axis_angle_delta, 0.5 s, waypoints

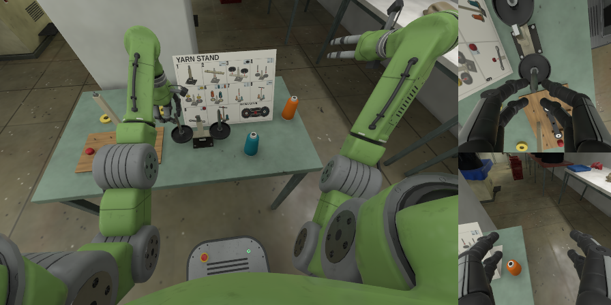R 622 -471 348, 83 -17 -53, -21 -98 -1, 116, tips 18 -66 147, 18 66 147, -18 66 146, -18 -66 147. L 589 147 163, 0 -1 -100, -95 32 0, 20, tips 18 18 146, 18 -18 147, -18 -18 146, -18 17 146. Base. Camera 102 -10 648, 53 -6 -85, -12 -99 0

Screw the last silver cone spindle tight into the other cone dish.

right position: 0.0 0.0 0.0; gripper: 11.7; thumb: 0.0 0.0 0.0; index: 0.0 0.0 0.0; middle: 0.0 -0.1 0.0; ring: 0.0 0.0 0.0
left position: -1.8 -0.5 -0.1; rotation: 0.00 0.00 1.00 64.7; gripper: 2.0; thumb: 0.0 0.0 0.0; index: 0.0 0.1 0.0; middle: 0.0 0.0 0.0; ring: 0.0 0.0 0.0
base: 0.0 0.0 0.0
